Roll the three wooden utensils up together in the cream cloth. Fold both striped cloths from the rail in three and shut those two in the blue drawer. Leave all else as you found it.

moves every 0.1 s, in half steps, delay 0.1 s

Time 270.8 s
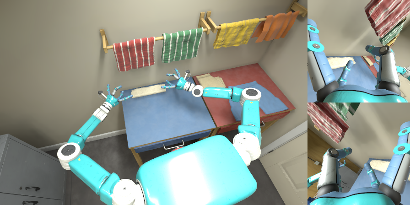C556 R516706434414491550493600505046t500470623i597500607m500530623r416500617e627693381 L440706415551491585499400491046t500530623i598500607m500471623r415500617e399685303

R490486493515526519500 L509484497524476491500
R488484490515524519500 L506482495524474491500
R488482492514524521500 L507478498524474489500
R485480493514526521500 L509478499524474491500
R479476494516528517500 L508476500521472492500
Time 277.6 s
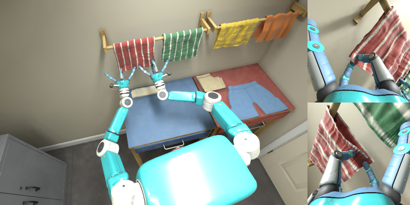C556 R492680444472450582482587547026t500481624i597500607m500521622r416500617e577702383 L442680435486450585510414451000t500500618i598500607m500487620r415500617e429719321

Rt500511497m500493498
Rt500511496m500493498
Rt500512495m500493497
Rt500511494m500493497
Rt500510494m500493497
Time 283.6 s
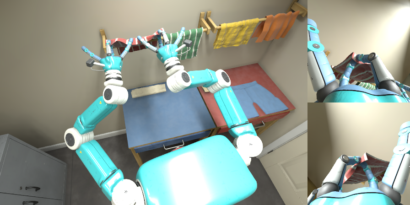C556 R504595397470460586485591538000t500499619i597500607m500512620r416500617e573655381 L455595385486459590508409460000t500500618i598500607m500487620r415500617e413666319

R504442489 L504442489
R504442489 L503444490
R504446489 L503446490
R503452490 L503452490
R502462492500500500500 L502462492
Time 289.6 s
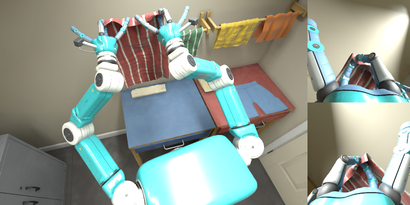C556 R505575394470461587485592536000t500499619i597500607m500512620r416500617e570641374 L455575383485461591508408462000t500500618i598500607m500487620r415500617e419651319

hold
hold
hold
hold
hold
R500508500498500499500 L500508500
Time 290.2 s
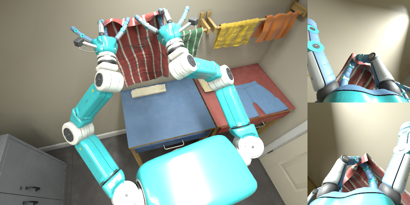C556 R505575394470461587485592536000t500499619i597500607m500512620r416500617e570641374 L455575383485461591508408462000t500500618i598500607m500487620r415500617e419651319

R498522504495500498500 L498520504496500500500
R496536509493500497500 L495536511492498499500
R496546514491500496500 L496546514490500498500
R495556517488500497500 L495554515489500500500e492534503
R494560519488500497500 L495558517487500499500
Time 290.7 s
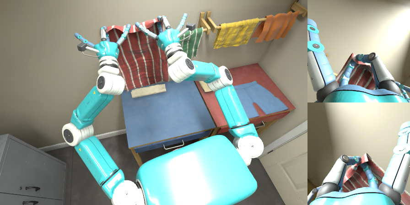C556 R504584397469467589488594531000t500499619i597500607m500512620r416500617e570644376 L454584385485467593507406467000t500500618i598500607m500487620r415500617e417654319

R492562518489500495500 L494560519486500496500
R495560517489500495500 L495560517488500497500
R495562517486500496500 L495562515487500499500
R494562519486500496500 L493560516487500499500
R494562519487500494500 L495560517486500498500
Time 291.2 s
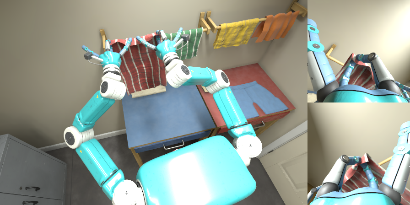C556 R502602402468479592491598520000t500499619i597500607m500512620r416500617e571654380 L452601391484478596505402479000t500500618i598500607m500487620r415500617e414663319

R494560519489500495500 L495560517486500498500
R494558519486500496500 L495558517486500498500
R492560518485500495500 L492558518484500497500e495532502
R494560519485502495500 L493560521484500497500
R493560521485502495500e493538506 L495562522484498497500
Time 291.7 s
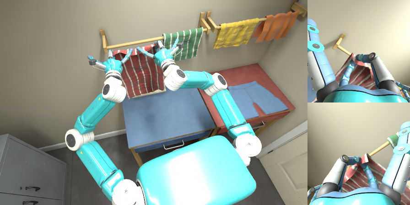C556 R500619408467492594495600507000t500499618i597500607m500512620r416500617e571663383 L450618396484492598503400492000t500500618i598500607m500487620r415500617e412670319

R492560523484500493500 L493562521484498497500
R492560523484500493500 L493560521484500497500
R495560522483502495500 L493560521482500496500
R493558521485502495500 L493558521482498496500
R494556519485500495500 L494556519484498497500
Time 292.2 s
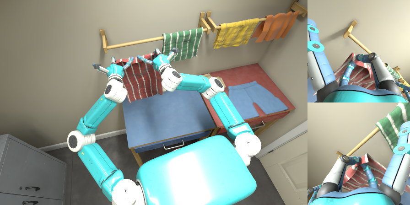C556 R498637415468508595501600492000t500499618i597500607m500512620r416500617e571672384 L448636403483508598500400508000t500500618i598500607m500487620r415500617e411677319

R495556515483500495500 L495554515484500497500
R496552514483500495500 L496552514484500497500
R496550509485500493500 L498548510484500497500e503522503
R497546507485500493500 L499546506484500497500
R498544505486500496500 L500544504486500498500
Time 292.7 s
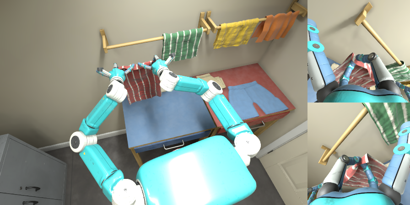C556 R496652419469523592506597477000t500500618i597500607m500512620r416500617e571679385 L447651407483523596497403523000t500499618i598500607m500487620r415500617e411682319

R500540504486500496500 L498540504487500499500
R501540503486500496500 L498540504486500498500
R501538503486502496500 L499540502486500498500
R499538502489500495500 L499538502488500497500
R497534501489500495500 L500534500488500497500
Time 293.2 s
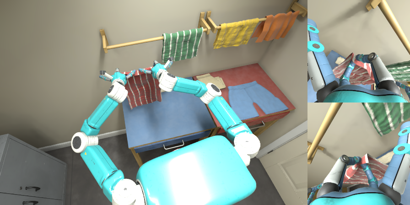C556 R496664420471536589509593465000t500500618i597500607m500512620r416500617e570684385 L446663409484536592496407536000t500499618i598500607m500487620r415500617e411685319

R500532500486500496500 L502532501486500498500
R502530496486500496500 L502530496487498499500
R504528491488500497500 L504528491488498497500
R505524483491502496500 L505524483488498497500
R506522476491502496500 L507522475490500498500
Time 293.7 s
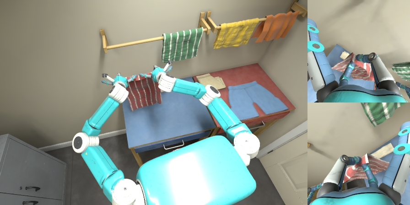C556 R496674420472547584513588455000t500500618i597500607m500512620r416500617e570688384 L447673408484547587493412546000t500499618i598500607m500487620r415500617e412687319

R507522470488502497500e494520495 L507522470489500500500
R508522466488502497500 L506522468487498499500
R508522466489502495500 L509520469488498497500e499512497
R509524469489502495500 L509522469490498498500
R507524470490500498500 L509524469490498498500
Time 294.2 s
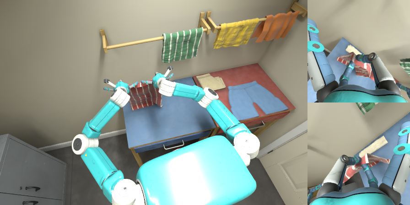C556 R498681412476556579515583446000t500500618i597500607m500512620r416500617e569692383 L449680401484556581491417555000t500499618i598500607m500487620r415500617e411689318

R508522468490500498500e502502501 L508524468488498497500
R510522467488502497500e516480509 L510522467488500497500
R510522467488502497500e523466512 L510522467487500499500
R512522468488502497500e519466511 L510522467487498499500
R512524468487502494500e518476508 L510524467488498497500
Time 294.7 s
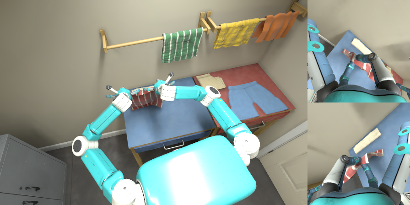C556 R500688404478564574516577438000t500500618i597500607m500513620r416500617e571690384 L451687392484564575489424563000t500499618i598500607m500487620r415500617e410692317

R509526469487500494500e513480506 L511524470488500497500e492500492
R509522469488500497500e511484505 L509522469488500497500e486484487
R509524469488502497500e507490503 L509524469487500499500e484480486
R509524469488502497500e505492502 L509524469488498497500e488480488
R509526469488500497500e504496502 L509526469488498497500e491492490
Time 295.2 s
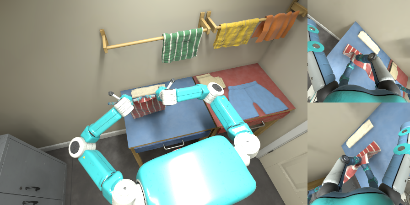C556 R503695396481572566518569430000t500500618i597500607m500513620r416500617e574684386 L453695384485573567486431571000t500499618i598500607m500487620r415500617e407690315

R509526469488500497500e504500502 L509524469488500497500e491492490
R509524471488502497500e502500501 L509524469488500497500e490486489
R509524471488502497500t500507495e504496502 L509524471488498497500e492490492
R508522473488502497500e505488502 L510522474488500497500e494490493
R508520477490500498500e505484502 L508520477490500498500e491486490
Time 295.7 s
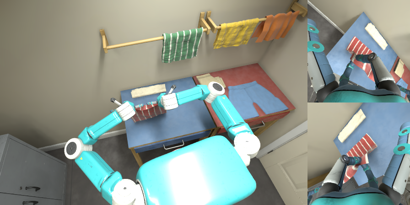C556 R505703388484580558519560423000t500500618i597500607m500513620r416500617e575684386 L456702376486580559484440578000t500499618i598500607m500487620r415500617e405687312

R504514480493500497500e505486502 L504516480492500499500e494490493
R505510485495500498500e502490501 L505512485494500499500e497498497
R501504492e502498501
Re502500501
R501498498
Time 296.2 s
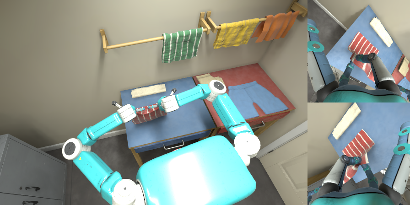C556 R506707384485583554520556420000t500500618i597500607m500513620r416500617e576681386 L457706373487583554483444581000t500499618i598500607m500487620r415500617e404685311

hold
hold
hold
hold
hold
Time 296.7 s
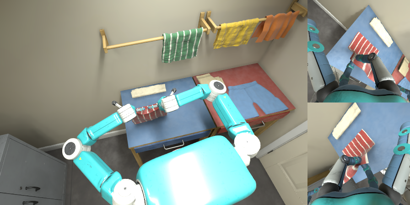C556 R506707384485583554520556420000t500500618i597500607m500513620r416500617e577681386 L457706373487583554483444581000t500499618i598500607m500487620r415500617e404685311

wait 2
R504496491498500499500e502494501 L502498490498500499500
R509498484496502500500e504484500 L505498483496500498500
R513498475494502499500e508478501 L509498475494500499500e497484497
R518500469492502499500e507474503 L512500468492500499500e494474493
R520504465488502497500e508474501 L513504462490498498500e497482497
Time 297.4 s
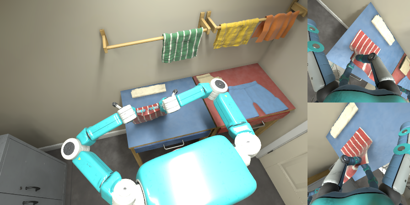C556 R508707381486585551520553418000t500500618i597500607m500513620r416500617e577678387 L458707369488585551483447583000t500499618i598500607m500487620r415500617e403684310

R518502464488502497500e509470500 L513502462488498497500e499480497
R518506464488502497500e509472500 L514506464487500499500e497476497
R517508466488502497500e509474500 L513508466487500499500e495478496
R516510470488502497500e509474500 L512508468488500497500e498492499
R515512472488502497500e506474496 L511510470488500497500
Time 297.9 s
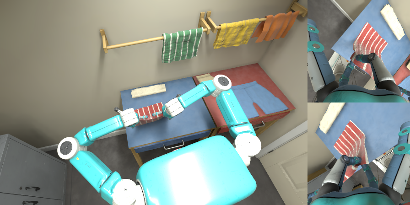C556 R513710372489590542520544412000t500500618i597500607m500513620r416500617e580670386 L461709360489590542481457588000t500499618i598500607m500487620r415500617e403678309

R513516471486502496500e507482499 L513518471488502497500
R512520473486502498500e506498501 L512522473486502496500e501498498
R511526474487502499500 L511526474486502498500e497486497
R512532477486502496500 L511530476487502499500
R509534480486502496500 L510534478488500497500
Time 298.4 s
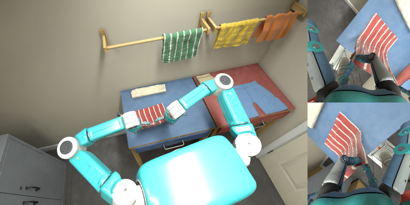C556 R516716365492595531519532407000t500500618i597500607m500513620r416500617e581668386 L464715353492595531481468593000t500499618i598500607m500487621r415500617e403677309

R506536481488500497500 L508536482486500496500
R505536483486500496500 L507534484486502496500
R507534485486500498500 L508534486486502496500
R505534489486500498500 L506536487486500496500
R506534492486500496500 L505534489484500497500
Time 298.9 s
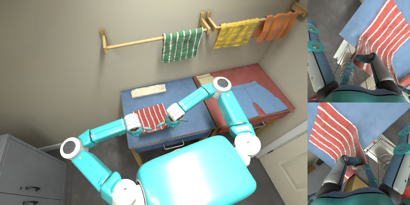C556 R518726360495598519519520404000t500500618i597500607m500513620r416500617e582676387 L466726348495598519481480596000t500499617i598500607m500486621r415500617e403683310

R503534493486500496500 L503532493486500498500
R503530493486500496500 L502530495488500497500
R502522495490500498500 L502524495491500496500
R502516496494500499500 L502516496495500498500
L501506498
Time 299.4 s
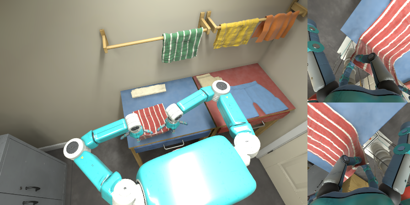C556 R519735358498600508520508402000t500500618i597500607m500513620r416500617e584683388 L467734346498600508481492598000t500499617i598500607m500486621r415500617e404688310

L501500498
L499498497500500500500
hold
hold
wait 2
R500500504496500498500 L501498503497500501500
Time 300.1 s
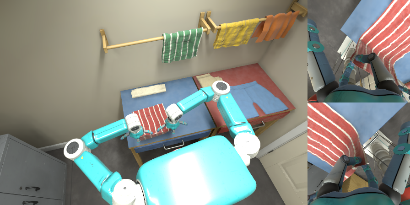C556 R519735358498600507520507402000t500500618i597500607m500513620r416500617e584684388 L467735346498600507481493598000t500499617i598500607m500486621r415500617e404689310

R500502511495500498500 L501500507494500499500
R498506519494500499500 L501504512493500497500
R497508523492500499500 L500508515493500497500
R497510527488500497500 L499510517490500498500
R496512529487500499500 L498512519488500497500
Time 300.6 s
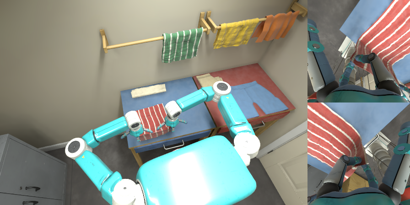C556 R519737362500600502520502402000t500500618i597500607m500513621r416500617e586685388 L467736349500600502481498598000t500499617i598500607m500486621r415500617e405690312

R496512529487500499500 L499512522488500497500
R496512529488500497500 L499514522488500497500
R496514529488500497500 L497514521488500497500
R496516529488502497500 L497516521488500497500
R496516529490502498500 L497516523490500498500
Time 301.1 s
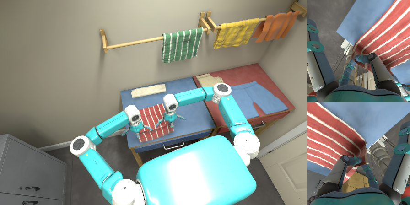C556 R518741370503599490520490402000t500500618i597500607m500513621r416500617e587689388 L466740354503600491481510598000t500498617i598500607m500486621r415500617e408692315

R497516527490500498500 L497516523490502498500
R497518527490500498500 L497518523488502497500
R497518527490502498500 L498518523488502497500
R497518527490502498500 L497520523490500498500
R496518524490500498500 L497520523490500498500
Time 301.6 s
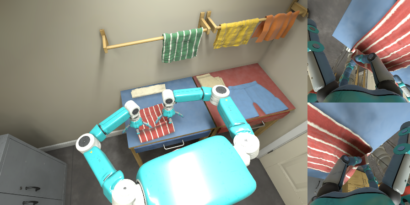C556 R517747378505598480518479404000t500501618i597500607m500513621r416500617e586693387 L466746361505598480482521596000t500498617i598500607m500486621r415500617e413695319

R496520524488500497500 L495520522490502498500
R496520524488502497500 L495520522490502498500
R496520524490502498500 L497520523488500497500
R496522524490502498500 L496520520488500497500
R494522524488502497500 L496522520491502496500
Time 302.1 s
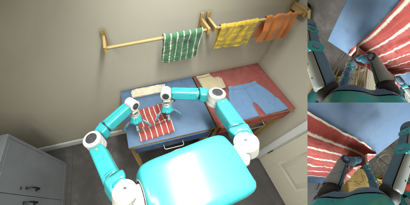C556 R515753384508595469516469406000t500501618i597500607m500513621r416500617e582697386 L464752367508595469484532593000t500498617i598500607m500486621r415500617e419698324

R494522524489500495500 L496522520491502496500
R495520522491500496500 L496522520490502498500
R496518518492502499500 L497518516490502498500
R499514513494502499500 L497514512492500499500
R499508508496500498500 L497508507496500498500
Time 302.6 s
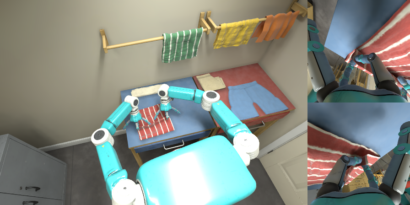C556 R514759390510591460514458410000t500501618i597500607m500513621r416500617e574700383 L463758372510591460486541590000t500498617i598500607m500486621r415500617e427701328

R498502504498500499500
L500498500500500500500
R501498498500500500500
L501498498
hold
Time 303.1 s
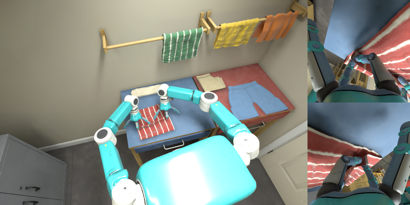C556 R514761392511590457514456411000t500501618i597500607m500513621r416500617e572701382 L463759374511590458486543589000t500498617i598500607m500486621r415500617e430702329

Rt500492503i499500501m500505503r488500491 Lt500510504i499500502m500496503r489500492
Rt500469506m500513503 Lt500532506m500487503
R500496500502500501500t500465505m500515503 Lt500537506m500486503
Rt500481503m500509501r496500497 L500496500502500501500t500519503m500491501
R500496500502500501500t500498500m500502500 Lt500502500m500498500
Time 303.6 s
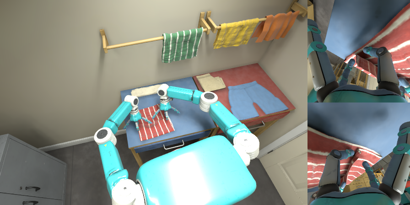C556 R514761392511590458514457411039t500472623i596500608m500524624r405500609e572701382 L463760374511590458486543589039t500529623i597500608m500476624r405500609e430702329

R501498503504500502500t500506500 L501496503504500502500t500494499
R500498504504500500500 L500498504504500500500
R500496504508500501500 L499498506508500501500t500498500
R498496505512500503500 L498498505512500503500
R497498512515500505500 L497498512515500505500
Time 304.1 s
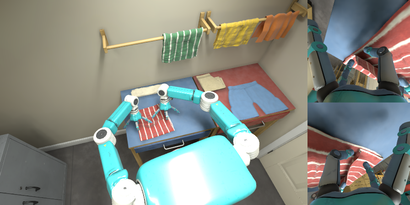C556 R513761393510592463514462409035t500476623i596500608m500525624r404500609e573700383 L463760375510592463486539591036t500525623i596500608m500475624r404500609e429702329

R495500517518500504500 L495498517517500505500
R495498522520500504500e508484506 L494498524520500504500
R493498525520500504500 L493498525520500504500
R493498525518500504500 L492498527520500504500
R493498525517500505500 L492498527517500505500
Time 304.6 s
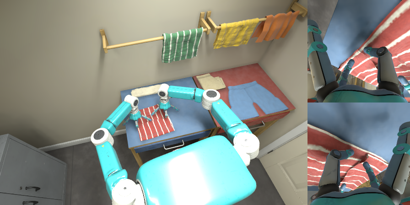C556 R512761399506597478516478404035t500476623i596500608m500525624r404500609e575698384 L461760381505598479484522596036t500525623i596500608m500475624r404500609e426701328

R491494529517500505500 L491496529515500505500
R491492531515500505500 L492492532514500504500
R488490532514500504500 L489492535514500504500
R487492534512500503500 L488492536514500502500
R487494534510500502500 L489494535512500503500
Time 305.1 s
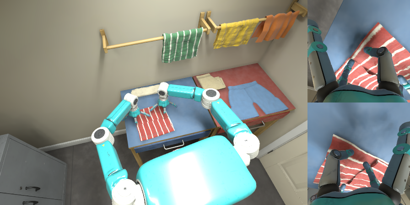C556 R509760408502600492516492402035t500476623i596500608m500525624r404500609e574696384 L458759391502600492484508598036t500525623i596500608m500475624r404500609e427699329

R490496533508500501500 L492496534508500501500
R491496531508500501500 L492496532505500502500
R490496528508500501500 L491496529505500502500
R493498521 L493498521505500502500
R494498513504500502500 L494498513504500500500
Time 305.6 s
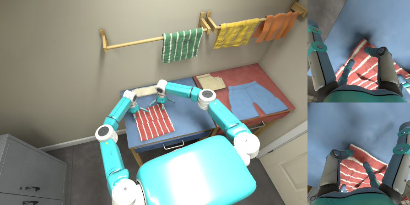C556 R506760417501600499516499401035t500476623i596500608m500525624r404500609e568695383 L455759400500600499484501599036t500525623i596500608m500475624r404500609e432698332

R497496507 L497496507
R499496502
hold
hold
R502500495 L503500497
R501502492 L504502495
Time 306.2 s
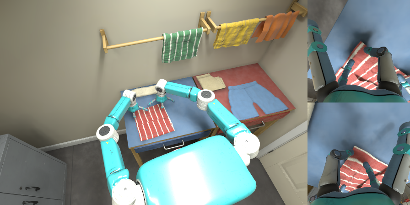C556 R505760418500600500516500401035t500476623i596500608m500525624r404500609e567695382 L455759401500600500484500599036t500525623i596500608m500475624r404500609e433698332

R502506490 L508506492
R502508490 L508506492
R501508492 L506508496e502498501
R502506496 L503508497
R501506498 L501506498
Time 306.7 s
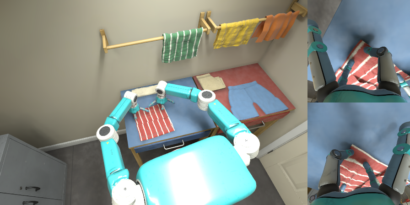C556 R505763417500600500516500401035t500476623i596500608m500525624r404500609e568696382 L456762400500600500484500599036t500525623i596500608m500475624r404500609e433699332

R501506498 L501506498
R499504497 L501502498
L501500498
R501498498
hold
hold
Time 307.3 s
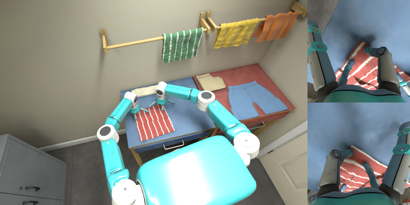C556 R505764416500600500516500401035t500476623i596500608m500525624r404500609e568697382 L456763400500600500484500599035t500525623i596500608m500476623r404500609e434699332

hold
R501500498 Lt500499500m500501499
hold
R501500498
hold
Lm500499500
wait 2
R500500500t500500499m500500499
R500502500 Lm500500501
Lt500501501
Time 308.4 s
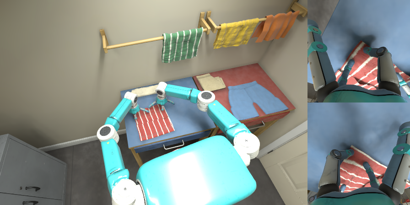C556 R505765417500600500516500401035t500476623i596500608m500524623r404500609e568698382 L456763400500600500484500599034t500524623i596500608m500476623r404500609e434699332

hold
Rt500502499m500496499 Lt500501500
Rt500507498i499500502m500489497r504500503
Rt500512496i497500503m500482493r505500504 Lt500495500m500504500
Rt500514494i495500504m500480490r505500504 Lm500505500
Rt500512495i495500504m500484492r505500504 Lt500495500m500505500
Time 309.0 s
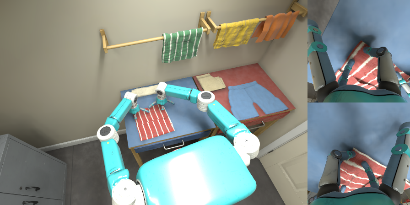C556 R505765417500600500516500401019t500483620i595500609m500515620r407500611e567698382 L456763400500600500484500599033t500523623i596500608m500477623r404500609e434699332

Rt500508497i495500504r505500504 Lt500495500m500505500
Rt500493506i504500497m500510509r495500496 Lt500495500m500505500
Rt500493507m500511510 L501500498t500495500m500505500
Rt500497505i505500496m500508508 Lt500495500m500505500
Rt500503502m500501503 Lt500495500m500505500
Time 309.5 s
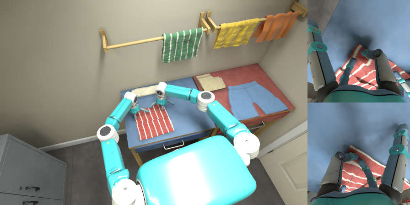C556 R505765417500600500516500401008t500488621i594500611m500509620r407500611e567698382 L456763400500600500484500599018t500515623i596500608m500484623r404500609e434699332

R501500498t500506501m500497501 Lt500495500m500505500
Rt500508501m500496501r499500499 Lt500495500m500505500
Rm500496500 Lt500495500m500505500
Rt500506500m500495500 Lt500495500m500506500
Rt500507499m500493500 Lt500495500m500506500
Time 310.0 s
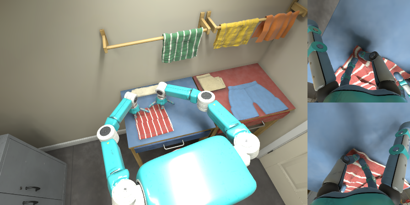C556 R505765417500600501516501401001t500494624i596500609m500509624r404500609e567697382 L456763400500600500484500599004t500508623i596500608m500490624r404500609e434699332

Rt500504499m500493501 Lt500494499m500506499
Rt500500499m500492501 Lt500494499m500502499
Rt500507496m500489496 Lt500491495i498500501m500513493r501500501
Rt500516491i498500502m500483487r504500503 Lt500484490i496500504m500523486r505500504
Rt500522486i495500504m500476478r505500504 Lt500480486i495500504m500529479
